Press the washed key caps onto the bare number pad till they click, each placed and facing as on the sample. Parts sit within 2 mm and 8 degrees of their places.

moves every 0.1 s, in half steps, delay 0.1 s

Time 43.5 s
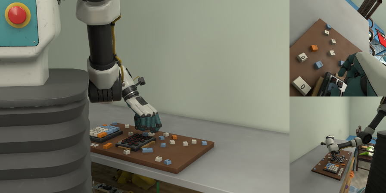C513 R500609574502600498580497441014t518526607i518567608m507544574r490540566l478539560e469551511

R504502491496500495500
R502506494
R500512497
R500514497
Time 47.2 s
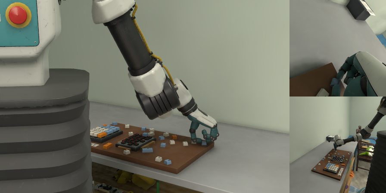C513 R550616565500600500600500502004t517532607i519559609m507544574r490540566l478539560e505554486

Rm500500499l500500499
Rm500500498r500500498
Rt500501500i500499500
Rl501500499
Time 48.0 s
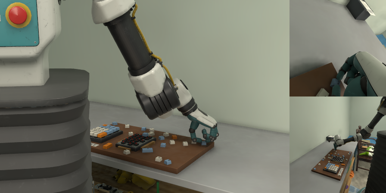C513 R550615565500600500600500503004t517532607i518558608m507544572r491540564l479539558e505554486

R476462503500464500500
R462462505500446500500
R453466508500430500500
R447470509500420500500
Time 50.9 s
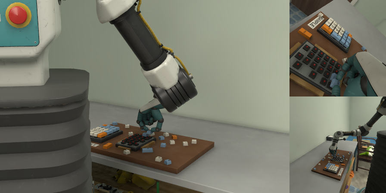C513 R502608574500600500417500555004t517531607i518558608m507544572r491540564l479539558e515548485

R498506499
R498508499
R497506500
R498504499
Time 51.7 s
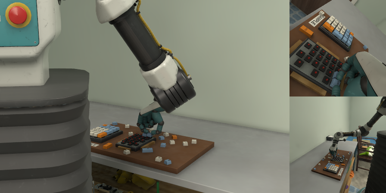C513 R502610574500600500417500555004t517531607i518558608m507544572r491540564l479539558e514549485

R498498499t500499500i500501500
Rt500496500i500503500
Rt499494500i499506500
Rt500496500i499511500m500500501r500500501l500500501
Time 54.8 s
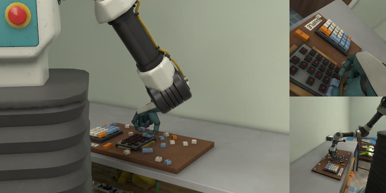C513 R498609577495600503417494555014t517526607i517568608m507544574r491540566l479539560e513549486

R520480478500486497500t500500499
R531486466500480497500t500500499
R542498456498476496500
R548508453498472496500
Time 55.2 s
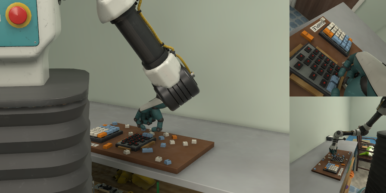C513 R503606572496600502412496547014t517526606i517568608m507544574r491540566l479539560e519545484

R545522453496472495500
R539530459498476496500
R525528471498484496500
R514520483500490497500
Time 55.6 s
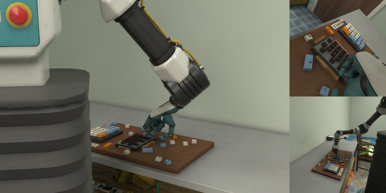C513 R512611563499600500405499531015t517526606i517568608m507544574r491540566l479539560e522543483

R505510493
hold
hold
hold
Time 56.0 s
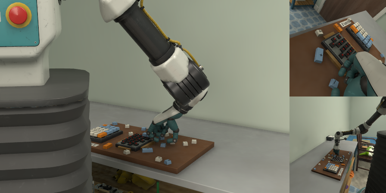C513 R513614562500600500404500528015t517526606i517568608m507544574r491540566l479539560e522543484

R497504500t501505500i501495500
R497510500500498500500
Ri500495500
Rt500502500i500495500
Ri500495500
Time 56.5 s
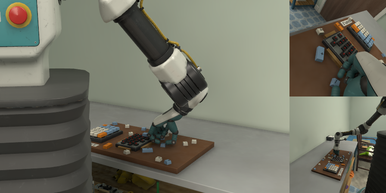C513 R513616562500600500404500527007t518531607i518563608m507544574r491540566l479539560e521544485

Rt500502500i501495500
Rt500503500i501495500
Rt500504500i501495500
Rt500500499i500499499m500500499
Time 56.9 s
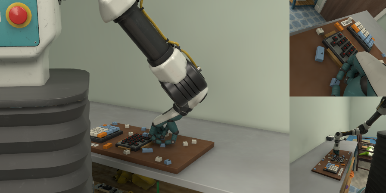C513 R513615562500600500404500527004t518532607i519558609m507544574r491540566l479539560e521544485

R498500499r499500499l500500499
Rm500500498
Rr500501498
hold
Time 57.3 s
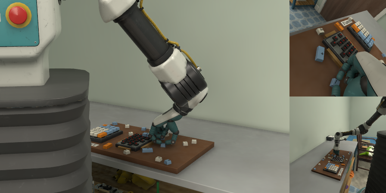C513 R513616562500600500404500527004t518532606i518558608m507544572r490540564l479539559e521544485

hold
R494486501500506500500
R492474504500516500500
R487466508500534500500
R480466511498552499500
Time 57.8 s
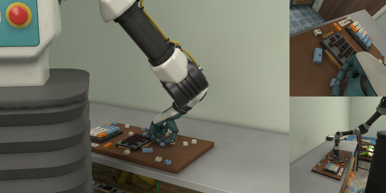C513 R512613563500600500406500534004t518531606i518558608m507544572r490541564l479539559e523543481

R474468513498568499500
R469470517500576500500
R466476518502578501500
R466482518502576501500
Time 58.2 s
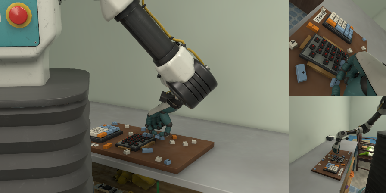C513 R508607566500600499431501572004t518532606i518558608m507544572r490541564l479539559e523544471

R466490518500578500500
R467494519501580498500l500500499
R467498519501580498500
R467498519501578498500
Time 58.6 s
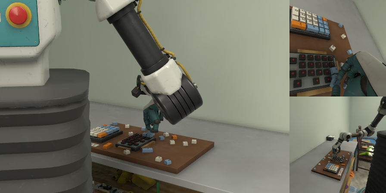C513 R502605569500600500477500597004t518532606i518558608m507544572r490541564l478539558e508555466

R466500518498578499500
R467500516498578499500
R469502517498574499500
R473506515498564499500
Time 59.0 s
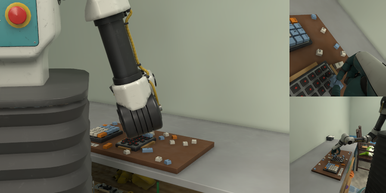C513 R496605573499600500530500595004t518532606i518558608m507544572r490541564l478539558e485563470

R479508510498544499500
R487508505498526499500
hold
R497500500501504498500
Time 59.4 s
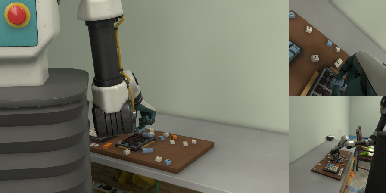C513 R492607575500600500555500584004t518532606i518558608m507544572r490541564l478539558e477563474

hold
hold
hold
R498502499
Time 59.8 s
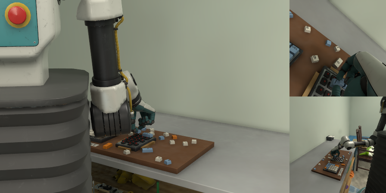C513 R492607575500600500555500583004t518532606i518558608m507544572r490541564l478539558e476563474

R500508497
R500512497
R498510499
R498506499
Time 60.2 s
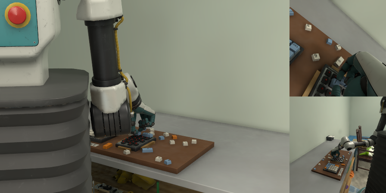C513 R492610574500600500555500583004t518532606i518558608m507544572r490541564l478539558e476564473

R497502500
R498500499i500499500
hold
hold
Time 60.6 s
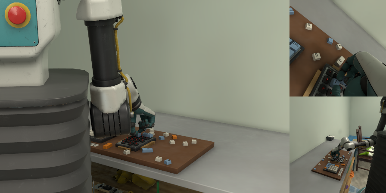C513 R492610574500600500555500583004t518532606i518558608m507544572r490541564l478539558e476564473

Ri500499500
Ri500500499
Rt500498500i500502499
Rt500495500i500505500
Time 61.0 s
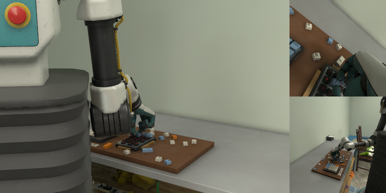C513 R492610574500600500555500583005t518531606i518558607m507544572r490541564l478539558e476564473

Rt499493500i499509500m500500501r500500501
Rt500497500l500500501
Rt500499500r500500502
Rm500500501
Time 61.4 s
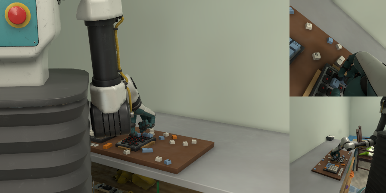C513 R492610574500600500555500583014t518526606i517567607m507544573r490541565l478539559e476564473

R497496500r500499501l501500501
R497494500
R497490500
R498488499
R498488499
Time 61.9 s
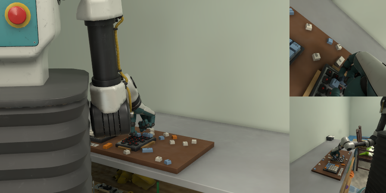C513 R492609575500600500555500583014t518526606i517567607m507543574r490540566l479539559e476564473

hold
hold
hold
R506498512504498498500
R511498522506498495500
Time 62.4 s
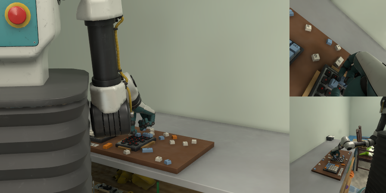C513 R492609575500600501555500583014t518526606i517567607m507543574r490540566l479539559e476563474

R511500522507500493500
R505502513
R499508504504500498500
R498512499
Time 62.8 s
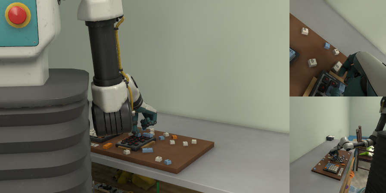C513 R494609578503600504555495584014t518526606i517567607m507543574r490540566l479539559e477563475

R498516499
R498518499t500500501
Rt500499502
hold
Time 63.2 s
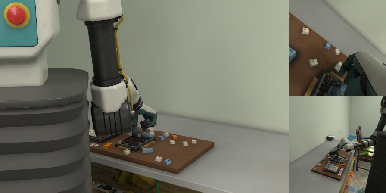C513 R494610578504600506554493584013t517528604i517567607m507543574r490540566l479539559e477563475

R500514500t500498503
hold
Rt501497504
R501506498
R501494498t501497505
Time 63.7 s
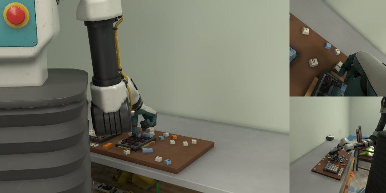C513 R494610579503600505554494584013t517527605i517567607m507543574r490540566l479539559e477563475

R504484498500504500500
R510478500500508500500
R528476502500522500500
R554482506497540500500t500501498
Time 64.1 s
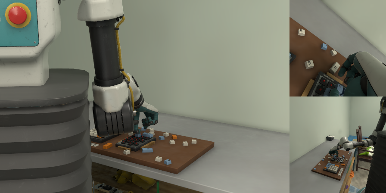C513 R497607579503600505560494580016t518524609i517567607m507543574r490540566l479539559e478563476

R579492509496556502500
R594504512497564505500
R597516511497566505500
R589526508497564505500
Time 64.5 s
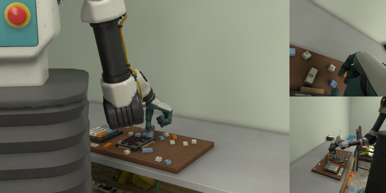C513 R515608581501600501587498549015t518526607i517567607m507543574r490540566l479539559e485560487

R569528506498550503500
R544522504499532502500
R519514501498516499500
R506504499
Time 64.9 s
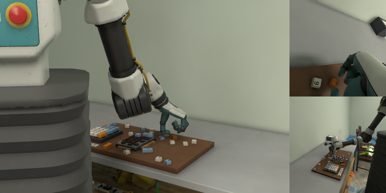C513 R525614582499600500597501526015t518526607i517567607m507543574r490540566l479539559e488557495

hold
hold
R500504497500502500500t500505499i501496500
R500510497
R500508497500502500500i500496500
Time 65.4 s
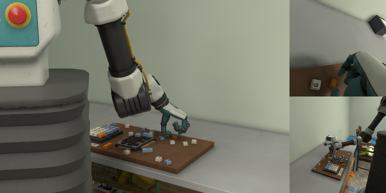C513 R525615581500600500597500524012t518528607i518566607m507543574r490540566l479539559e488556496

Rt500502500i500496501
R497498498i500496500
Rt500502500i501495500
Rt500503500i501495500
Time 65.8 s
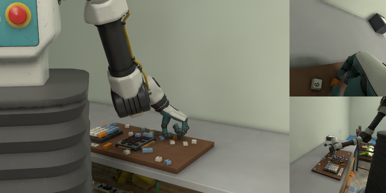C513 R525616581500600499597500524005t518532606i518560608m507543574r490540566l479539559e487556496

R498496499t500504500i501495500
Rt500500499i500499499
Rm499500499r500500499l500500499
hold
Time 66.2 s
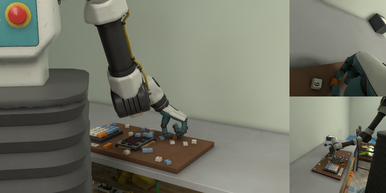C513 R525616581500600499597500524004t518532607i519558608m507543574r490540566l479539559e487556496

hold
Rm500500499r500501499l500500499
hold
hold
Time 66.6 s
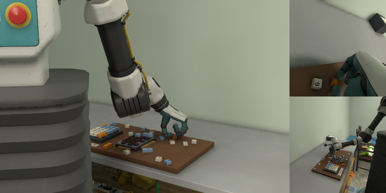C513 R525616581500600499597500524004t518532606i519559607m506544573r491540565l479539558e487556496

R496484499501494498500
R491474499501484498500
R481472499500464500500
R470478498500444500500
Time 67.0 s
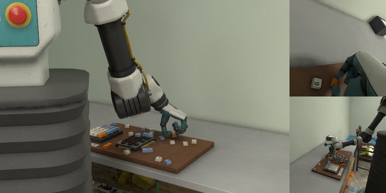C513 R524613581500600500595500531004t518532606i519559607m506544572r491541564l479539558e488557493

R462482498500428500500
R457480499500418500500
R456476501502416501500
R456474501502416501500
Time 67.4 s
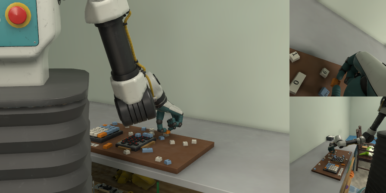C513 R517609582501600499569500573004t518532606i519559607m506544572r491541564l479539558e493559482

R456476501502416501500
R453482501499414502500
R453490501499414502500
R453494501502416501500
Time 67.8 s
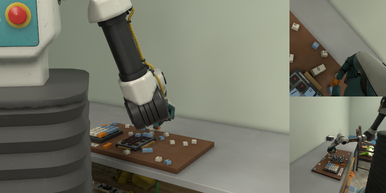C513 R508606582501600499518500598004t518532606i519559607m506544572r491541564l479539558e500557478

R453496501502416501500
R453496501499414502500
R453496501499416502500
R453496501499416502500
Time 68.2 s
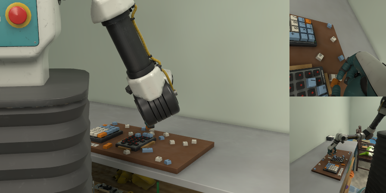C513 R499606582501600500461501592004t518532606i519559607m506544572r491541564l479539558e505555482

R456498501499422502500
R460500501499430502500
R470504501500450503500
R481504499500472503500
